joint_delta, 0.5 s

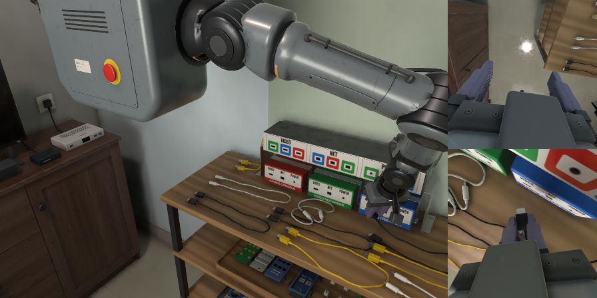R joints 14 76 -52 95 -32 -2 54, 399 -443 73, 33 27 -91, 64 -77 0, 19. L joints 130 72 -128 128 -84 10 142, 360 370 359, 0 0 -100, 0 -100 0, 94. Torso joints 559. Base. Camera -471 -613 704, 69 55 -46, 60 -80 -5

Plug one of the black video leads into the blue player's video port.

R476501488571575360702481
